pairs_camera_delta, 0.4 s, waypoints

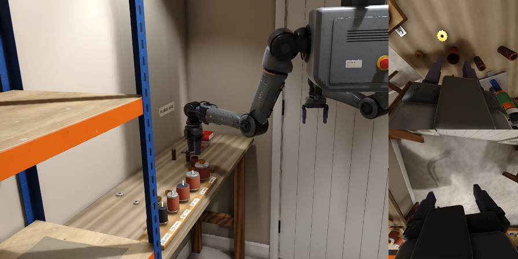R 621 -45 1845, 4 96 28, 99 -1 -11, 94. L 1 105 1758, 3 96 27, -51 -21 83, 52. Base. Camera 668, -4 -96 -27

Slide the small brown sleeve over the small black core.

R: position x=+0 y=+0 z=+0 rotation rx=-0.1 ry=+0.0 rz=+0.0 | L: position x=+3 y=+57 z=+16 rotation rx=+0.5 ry=+0.0 rz=-0.1 grip=+2 | base forward=+0 left=+0 turn_left=+0.0
